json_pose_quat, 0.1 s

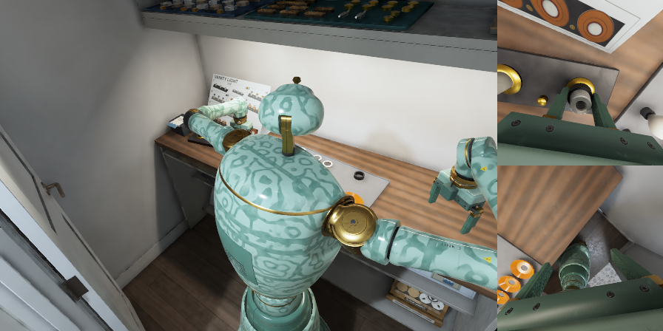R 370 -335 1087, -2 0 -100, -39 -92 1, 110. L 335 624 889, 0 -2 -100, 38 -92 1, 42. Base. Camera -362 -483 1772, 42 66 -63, 79 -60 -10
{"right": {"position": [0.370, -0.335, 1.087], "rotation": [0.003, 0.980, -0.200, -0.009], "gripper": 0.110}, "left": {"position": [0.335, 0.624, 0.889], "rotation": [0.008, 0.981, 0.195, -0.001], "gripper": 0.042}, "base": [0.000, 0.000, 0.000]}

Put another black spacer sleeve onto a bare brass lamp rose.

{"right": {"position": [0.370, -0.336, 1.087]}, "left": {"position": [0.335, 0.624, 0.888], "rotation": [0.008, 0.981, 0.195, 0.001], "gripper": 0.038}}
